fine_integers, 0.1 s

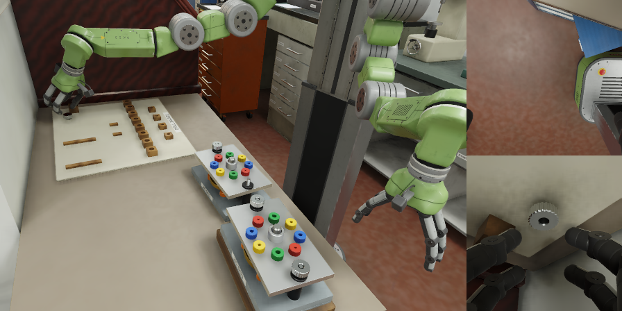R 698 -512 56, 24 -44 -87, 88 48 0, 36, tips 19 -26 146, 18 26 147, -18 26 146, -18 -26 147. L 358 466 73, 0 0 -100, 0 -100 0, 126, tips 18 74 147, 18 -74 147, -18 -74 147, -18 74 147. Base. Camera 914 590 520, -57 -63 -53, -77 64 7
69805,-51222,5563,13656,22931,-3612,3573,1874,-2612,14621,1842,2562,14697,-1842,2575,14631,-1842,-2624,14667,35770,46642,7289,31406,8,-34,12610,1844,7400,14657,1842,-7408,14654,-1842,-7408,14653,-1842,7408,14653,0,0,0

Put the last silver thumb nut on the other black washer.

69758,-51217,4152,13654,22942,-3612,3567,1878,-2619,14619,1842,2559,14617,-1842,2526,14598,-1842,-2632,14662,35770,46642,7294,31397,7,-25,12610,1844,7400,14657,1842,-7408,14653,-1842,-7408,14653,-1842,7408,14653,5,1,1
